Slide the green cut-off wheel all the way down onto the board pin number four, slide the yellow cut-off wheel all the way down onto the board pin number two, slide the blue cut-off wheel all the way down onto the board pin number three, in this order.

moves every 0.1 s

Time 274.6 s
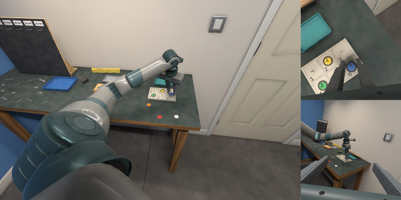C542 R614584301443507582582490557128e617630187 L535637415514597522583500444031e451602370

L501488508
L502492514
L503496520
L503499523
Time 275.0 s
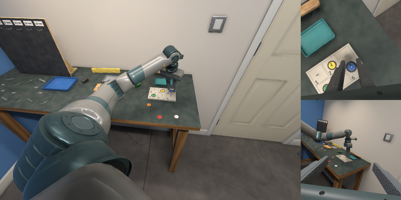C542 R614584301444507582582490557128e617630187 L536635421514597521583500444031e453600372

L503502523
L502504521
L502506517
L501507511
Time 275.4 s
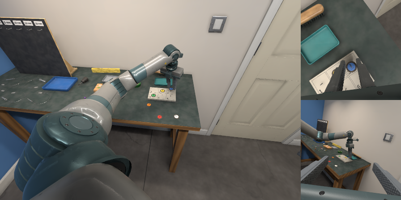C542 R614584301444507582582490557128e617630186 L537637428514597521583500444031e456599373

L500506504
hold
L500500499
hold
hold
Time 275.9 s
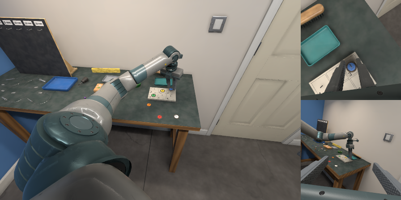C542 R614584301444507582582490557128e617630186 L537639429514597522583500444031e457599373

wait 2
L500500499
L499501498
L499502498
L499502498
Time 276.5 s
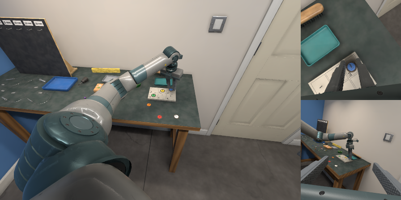C542 R614584301444507582582490557128e617630186 L537640428514597522583500444031e457599372

L500502499
L500502499
L500503499
L500504499
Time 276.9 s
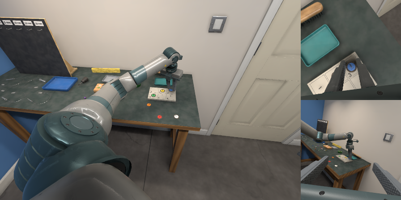C542 R614584301443507582582490557128e617630186 L537641429514597522583500444031e456600372

L499505499
L500505499
L500505499
L500504498
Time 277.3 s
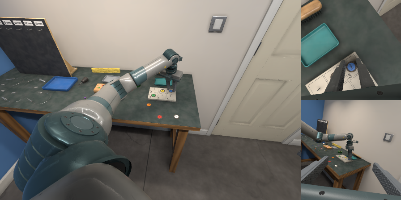C542 R614584301443507582582490557128e617630186 L537643429514597522583500444031e456601372

hold
hold
hold
L499499499500500500510
L499499499500500500505
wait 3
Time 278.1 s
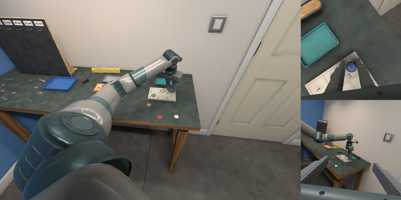C542 R614584301444507582582490557128e617630187 L536643428514597522583500444031e456601372

L500499499
hold
hold
L500497499
L500491499
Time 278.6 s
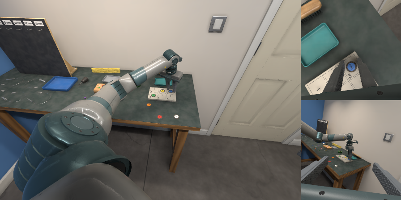C542 R614584301443507582582490557128e617630187 L537643428514597522583500444036e456601372

L499482499
L497472497
L494466494e501491504
L487464490e494490504
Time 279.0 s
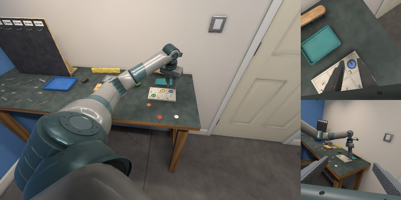C542 R614584301443507582582490557128e617630186 L535634427515596522583500444036e456598373

L479464485500500500540e482485505
L471464479500500500540e466474506
L468465476499500500540e459467506
L468468476499500500540e459466504
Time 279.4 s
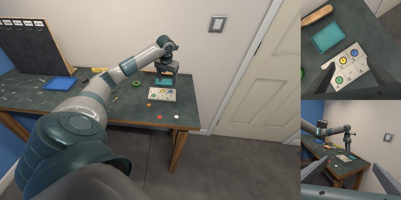C542 R614584301443507582582490557128e617630186 L526622421515596522583500444104e445591375

L472474479499500500538e467472502
L479480483
L486487488
L493493493
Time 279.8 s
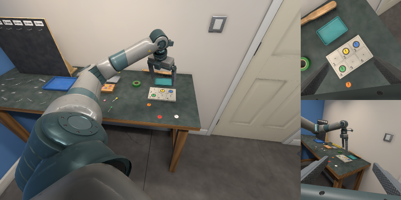C542 R614584301443507582582490557128e617630187 L519616416515596522583500444128e435583375

hold
hold
hold
hold
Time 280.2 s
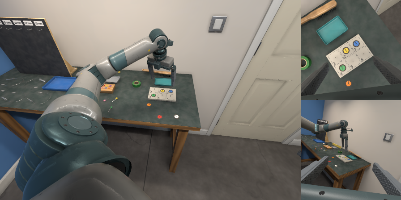C542 R614584301443507582582490557128e617630187 L519616416515597522583500444128e434582375

hold
hold
hold
hold
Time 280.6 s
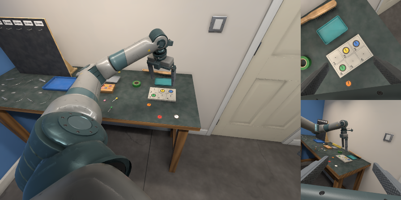C542 R614584301443507582582490557128e617630187 L519616416515597522583500444128e435582375

done
